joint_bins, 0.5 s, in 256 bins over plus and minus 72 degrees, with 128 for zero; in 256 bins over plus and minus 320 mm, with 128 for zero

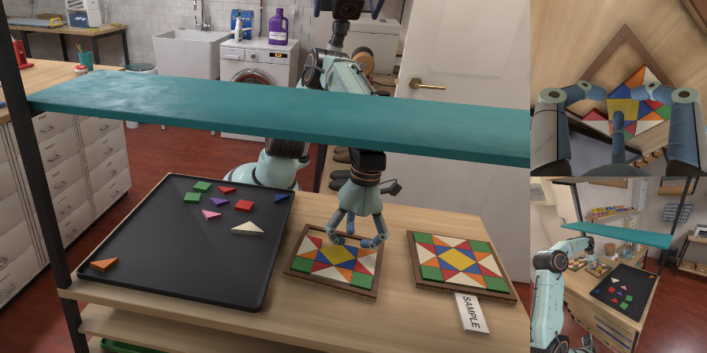R joints 39 21 70 7 77 13, 457 -333 36, -1 -4 -100, 62 -79 2, 38, tips 0 -27 132, 24 13 133, -24 13 133. Torso joints 50. Base. Camera 776 -973 547, -59 66 -47, 73 69 4

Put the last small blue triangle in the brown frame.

141 102 166 133 118 123 68 128 128 128 128 128 128 128 128 128 128 128 128 128
